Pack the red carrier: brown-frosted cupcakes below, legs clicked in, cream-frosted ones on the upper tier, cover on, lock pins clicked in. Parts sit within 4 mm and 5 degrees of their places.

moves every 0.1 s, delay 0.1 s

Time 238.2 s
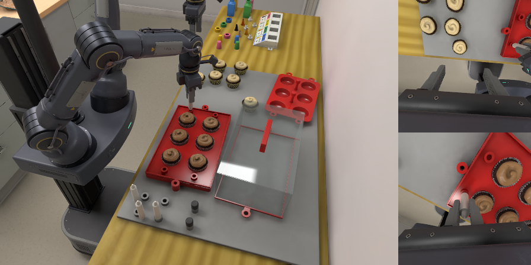C546 R494673459500600501538501408017e441588407 L499635509500600500474500403075e422572525

R499504499
R499504499
R499504499
R499504499
R499505499
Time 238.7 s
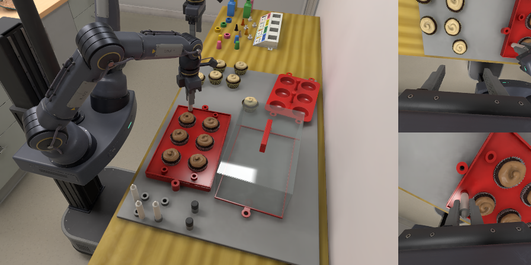C546 R494675459500600501538501408017e442588407 L499635509500600500474500403075e422572525

R499505499
R499507499
R499509499
R499512499
R499514499
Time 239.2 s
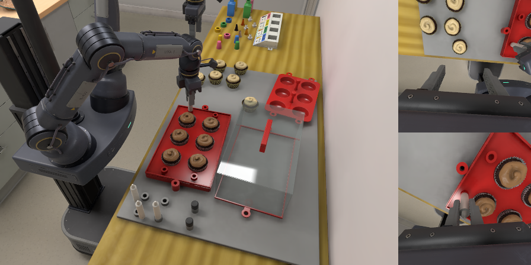C546 R494676459500600501538501408017e442588408 L499635509500600500474500403075e422572525

R499515499
R500500499
hold
hold
hold
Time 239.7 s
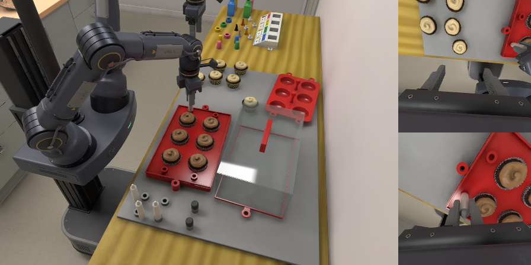C546 R494676459500600501538500408017e442589408 L499635509500600500474500403075e422573525

L498499499
hold
R498500499500500500519
R498500498
hold
hold
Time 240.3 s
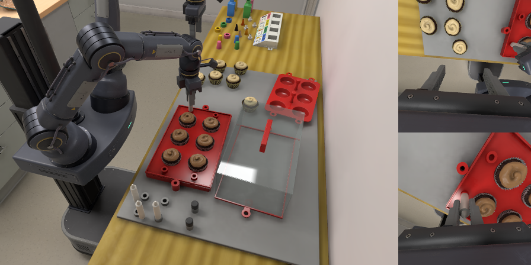C546 R494676459500600500538500408021e442588408 L499635509500600500474500403075e422572525

hold
R498494500
R498488500
R498476498
R498463496500500500504
